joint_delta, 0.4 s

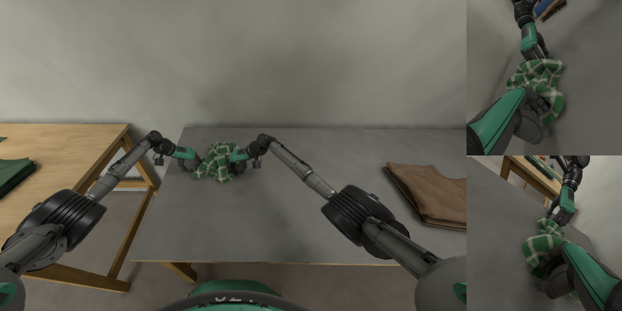R joints 50 11 -47 52 71 -61 -58, 563 -12 16, 0 4 -100, 27 96 4, 22, tips 15 28 124, 21 65 125, 4 65 126, -12 66 122, -28 68 109. L joints 49 26 -37 49 80 -69 -73, 576 197 15, 0 -3 -100, -32 95 -3, 26, tips 14 -26 124, 21 -67 125, 4 -67 125, -12 -68 121, -27 -70 109. Torso joints 319. Base. Head 0 42. Camera 106 0 578, 71 0 -71, 0 -100 0

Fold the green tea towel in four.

R502493500485501502491499t500501500i500500500m500499500r500498500l500498500 L503494500485500502491498t501498500i500502500m500501500r500502500l500500500 B500500500 E499500
